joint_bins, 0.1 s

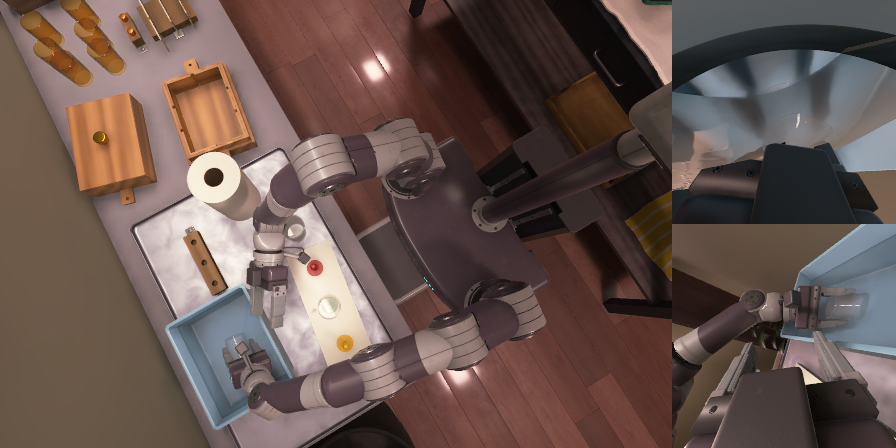R joints 9 26 26 106 -72 -67 71, 528 -64 221, 53 80 -26, 43 -53 -74, 82. L joints -10 68 9 47 44 45 52, 660 -26 64, 23 -54 -81, 90 -20 39, 61. Torso joints 886. Base. Camera 358 -48 1123, -8 -13 -99, -86 51 1

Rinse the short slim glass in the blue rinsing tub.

128 128 128 128 128 128 128 222 128 127 128 128 128 128 128 138 128 128 128 128
